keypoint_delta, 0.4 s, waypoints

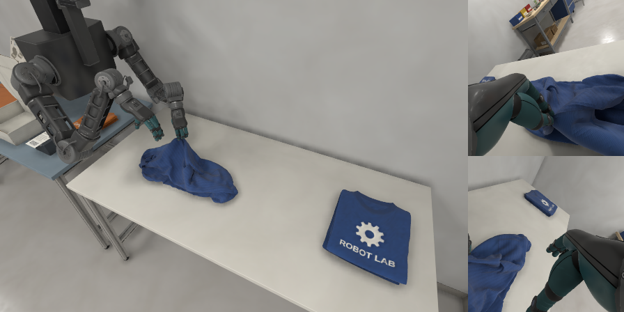R -334 621 803, 0 100 0, 90 0 -44, 96, tips 15 -12 123, 21 106 124, 4 106 125, -13 107 122. L -264 793 973, 0 100 -2, -33 2 94, 0, tips 16 -43 125, 22 -52 126, 4 -47 124, -13 -47 122. Base. Camera 1745, 0 69 73, 100 0 0

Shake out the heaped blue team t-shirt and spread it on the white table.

R500500500 L526495544497500499505500502t505462478i496526487m501508495r500500500 B500500500
